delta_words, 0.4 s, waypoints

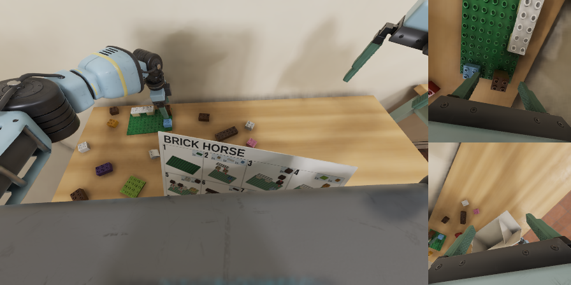R 324 198 236, 0 100 0, 80 0 -61, 110. L -212 505 466, 1 100 0, -13 0 99, 84. Base. Head -3 60. Camera 550, 0 87 50, 100 0 0

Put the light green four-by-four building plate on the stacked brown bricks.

R right 0 L left 7 up 34 near 34 tipaway 0 B500500500 E501499
